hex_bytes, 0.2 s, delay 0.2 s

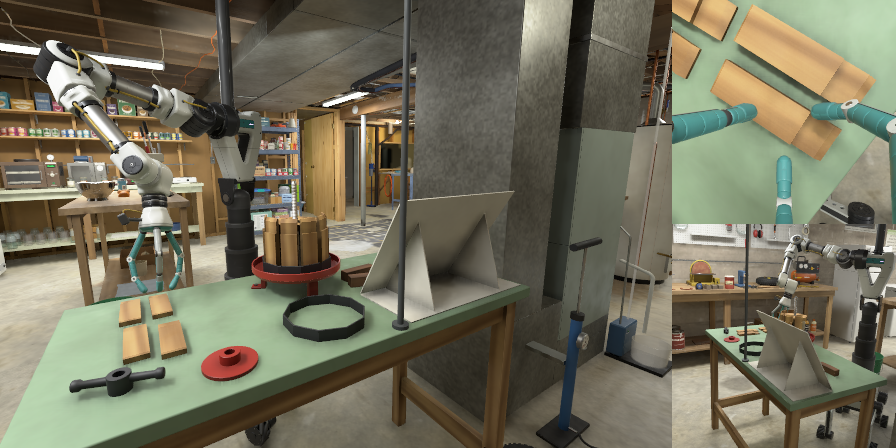R -454 299 796, 10 95 -28, -52 29 80, 57, tips 0 -35 199, 30 18 200, -30 18 200. Base. Camera 342, 0 18 98, 100 1 0

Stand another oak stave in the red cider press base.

8017FD807800800800ABD800800800800800800800800800800800800
